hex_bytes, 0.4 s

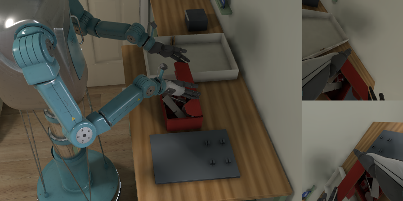R 135 990 1061, 33 16 93, 72 59 -36, 30, tips 56 104 75, 27 143 97, 6 154 101. L 125 991 1135, 57 17 -80, -59 -60 -54, 29, tips 55 -104 74, 27 -143 97, 5 -153 102. Base. Camera 2049, 1 73 68, 100 -1 0

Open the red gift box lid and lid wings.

9268E98AC800800800D938008008008008008007F67ED8059227168AA7F5803804D93800800800800800800800800800800800800
